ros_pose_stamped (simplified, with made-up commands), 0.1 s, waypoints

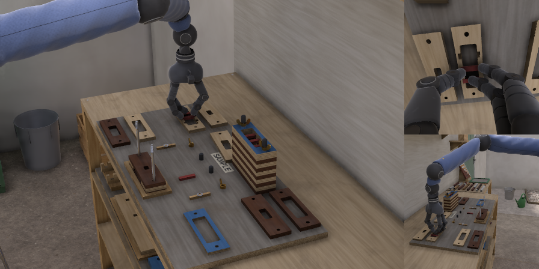R 842 182 52, -2 0 -100, -98 17 2, 15, tips 0 -24 176, 15 23 179, -15 3 175. Base. Camera 200 -1721 1025, 30 83 -47, 93 -36 -3
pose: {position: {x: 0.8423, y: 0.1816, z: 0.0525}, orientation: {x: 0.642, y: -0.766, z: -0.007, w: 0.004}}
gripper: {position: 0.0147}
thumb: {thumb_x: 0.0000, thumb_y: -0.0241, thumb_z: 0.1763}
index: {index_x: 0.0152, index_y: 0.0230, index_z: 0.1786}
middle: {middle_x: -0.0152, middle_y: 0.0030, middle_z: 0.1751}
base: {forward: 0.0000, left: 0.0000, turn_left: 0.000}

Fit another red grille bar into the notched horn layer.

pose: {position: {x: 0.8414, y: 0.1821, z: 0.0519}, orientation: {x: 0.643, y: -0.766, z: -0.010, w: 0.001}}
gripper: {position: 0.0230}
thumb: {thumb_x: 0.0000, thumb_y: -0.0271, thumb_z: 0.1762}
index: {index_x: 0.0152, index_y: 0.0250, index_z: 0.1777}
middle: {middle_x: -0.0152, middle_y: 0.0241, middle_z: 0.1780}
base: {forward: 0.0003, left: 0.0003, turn_left: -0.001}
